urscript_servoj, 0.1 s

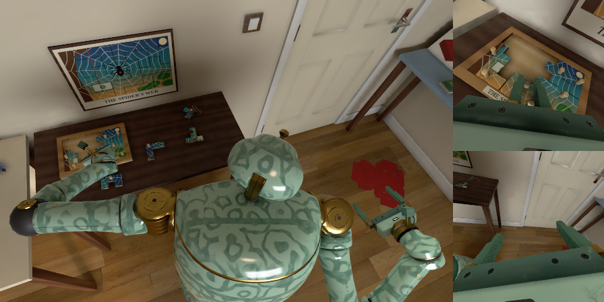R joints -49 6 104 140 -78 90 -95, 180 -445 250, 89 17 -43, 36 -85 40, 110. L joints 90 98 -111 121 31 -67 -59, 432 577 48, 58 53 -62, 68 -74 1, 21. Torso joints 234. Base. Camera -129 121 1035, 51 -9 -85, -1 -100 9
servoj([-0.8482, 0.1005, 1.8123, 2.4431, -1.3539, 1.5675, -1.6641]) # right
rq_move(0) # right
servoj([1.5792, 1.7152, -1.9397, 2.1133, 0.5357, -1.1686, -1.0226]) # left
rq_move(207) # left
set_torso([0.234])
set_base([0.000, 0.000, 0.0000])

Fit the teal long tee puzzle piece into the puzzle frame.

servoj([-0.8478, 0.1013, 1.8068, 2.4435, -1.3573, 1.5654, -1.6638]) # right
servoj([1.6450, 1.6911, -1.9156, 2.1843, 0.6831, -1.3521, -0.9896]) # left
set_torso([0.235])
